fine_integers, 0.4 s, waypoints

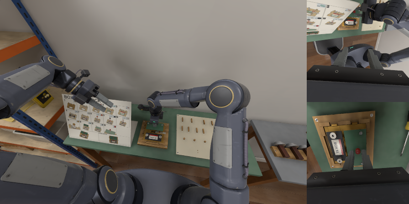R 439 57 952, 0 0 -100, 100 0 0, 19. L 334 260 1209, -2 -66 -75, 0 -75 66, 50. Base. Camera 51 13 1589, 66 10 -74, 14 -99 0
43902,5705,95173,22155,22255,27,1892,33449,25977,120867,24212,-95,-222,5003,0,0,0

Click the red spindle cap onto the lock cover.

43915,5674,95071,22154,22255,50,0,33446,25999,120863,24223,-96,-220,5003,-2,2,1
